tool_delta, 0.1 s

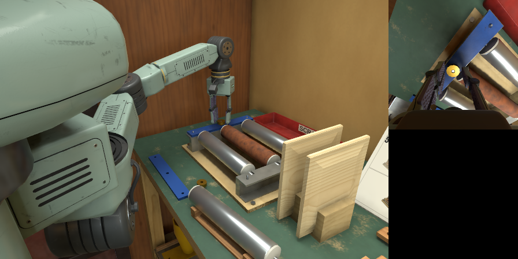R 75 385 916, 0 100 0, 91 0 -42, 38. Base. Camera 477, -2 42 91, 100 6 0

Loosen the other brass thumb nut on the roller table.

R500500500500500500462
